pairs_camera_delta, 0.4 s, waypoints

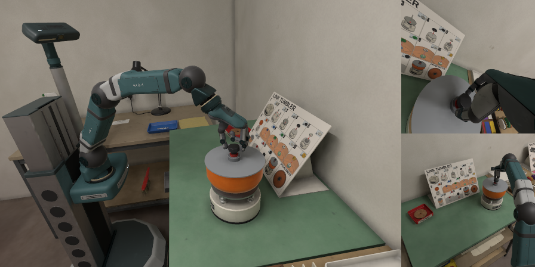R 104 40 669, 8 89 44, 91 11 -40, 24, tips 16 19 124, 15 72 125, 7 44 70. Camera 575, -8 -89 -44

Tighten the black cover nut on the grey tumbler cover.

position x=+0 y=+0 z=+0 rotation rx=+0.1 ry=+0.0 rz=+0.0 grip=-15 thumb thumb_x=-19 thumb_y=+11 thumb_z=-1 index index_x=+18 index_y=-12 index_z=-1 middle middle_x=+0 middle_y=+0 middle_z=+0
